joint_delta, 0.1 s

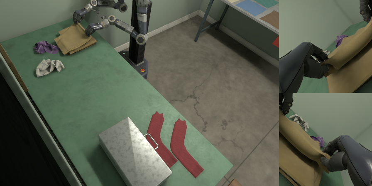R joints 16 -17 -1 118 43 -37 -50, 469 -205 892, 60 5 -80, 77 23 60, 2, tips 18 44 122, 21 61 126, 3 60 126, -12 54 122, -27 56 109. L joints 49 23 -108 108 -41 -57 60, 473 -12 893, 60 -8 -80, -76 26 -60, 2, tips 17 -45 122, 22 -62 126, 4 -62 125, -13 -56 122, -27 -58 109. Torso joints 574. Base. Camera 1161 1292 2041, -44 -39 -80, -75 65 10

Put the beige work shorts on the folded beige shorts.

R480461525480583545409499t501521490i499483493m501491496r500499499l500500500 L552507411481438505570498t501481490i498519493m500507497r500501500l500500500 B500500500
